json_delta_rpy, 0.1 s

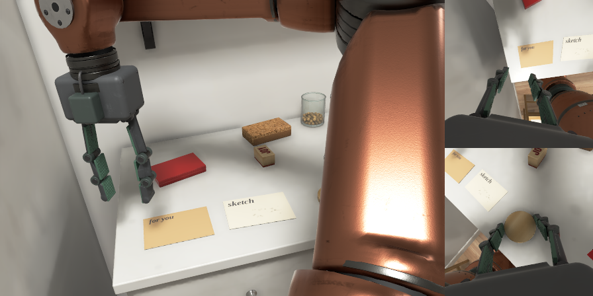R 547 6 882, 31 42 -85, 80 -59 0, 78. L 545 376 978, -3 0 -100, -41 -91 1, 55. Camera 71 301 1282, 86 -15 -48, -22 -97 -8

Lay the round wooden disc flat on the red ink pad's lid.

{"right": {"grip": 0.51}, "left": {"position": {"x": -19.0, "y": 7.8, "z": 5.0}, "rotation": {"roll": -0.1, "pitch": -0.4, "yaw": -4.0}, "grip": 0.39}}
